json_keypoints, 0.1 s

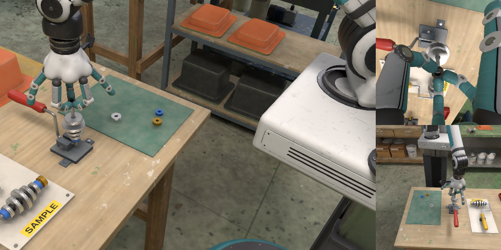R 587 273 159, 0 0 -100, -81 59 0, 14, tips 0 -16 132, 96 -32 142, 8 12 132, -9 12 132, -89 -29 145. Base. Camera 27 708 709, 37 -66 -65, -81 -57 12
{"arm": {"points": [587.6, 273.2, 279.3, 600.9, 263.0, 159.2, 573.5, 282.9, 159.3], "thumb": [0.0, -15.6, 131.8], "index": [96.5, -31.6, 142.1], "middle": [8.5, 11.6, 132.3], "ring": [-8.5, 12.1, 132.2], "little": [-89.3, -28.9, 144.6]}, "base": [0.0, 0.0, 0.000]}

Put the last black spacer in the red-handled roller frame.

{"arm": {"points": [586.7, 272.9, 262.1, 594.6, 266.6, 142.1, 578.1, 278.7, 142.2], "thumb": [0.0, -11.8, 129.2], "index": [96.1, -31.4, 142.3], "middle": [5.5, 7.9, 129.0], "ring": [-6.4, 9.0, 129.9], "little": [-89.4, -28.8, 144.5]}, "base": [0.1, 0.1, 0.000]}
